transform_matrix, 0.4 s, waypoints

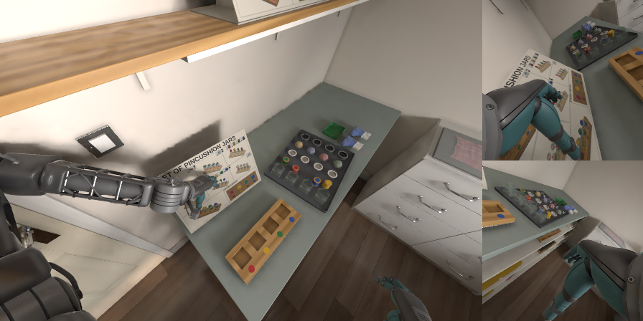R 383 -328 140, 0 0 -100, 100 1 0, 96, tips 15 -12 123, 21 106 124, 4 106 125, -13 107 122. L 394 285 166, 1 1 -100, -100 0 -1, 96, tips 15 12 123, 21 -106 124, 4 -106 125, -13 -107 122. Base. Head 30 53. Camera 225 37 751, 53 30 -79, 50 -87 0
right matrix: -0.009 1.000 0.004 0.383 1.000 0.009 0.003 -0.328 0.003 0.004 -1.000 0.140; gripper: 0.096; thumb: 0.015 -0.012 0.123; index: 0.021 0.106 0.124; middle: 0.004 0.106 0.125; ring: -0.013 0.107 0.122
left matrix: 0.002 -1.000 0.008 0.394 -1.000 -0.002 0.013 0.285 -0.013 -0.008 -1.000 0.166; gripper: 0.096; thumb: 0.015 0.012 0.123; index: 0.021 -0.106 0.124; middle: 0.004 -0.106 0.125; ring: -0.013 -0.107 0.122
base: 0.000 0.000 0.000
head: 0.521 0.917

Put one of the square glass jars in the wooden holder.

right matrix: -0.009 1.000 0.004 0.383 1.000 0.009 0.002 -0.329 0.002 0.004 -1.000 0.140
left matrix: 0.001 -1.000 0.000 0.393 -1.000 -0.001 0.000 0.285 0.000 0.000 -1.000 0.165
base: 0.005 -0.002 0.014
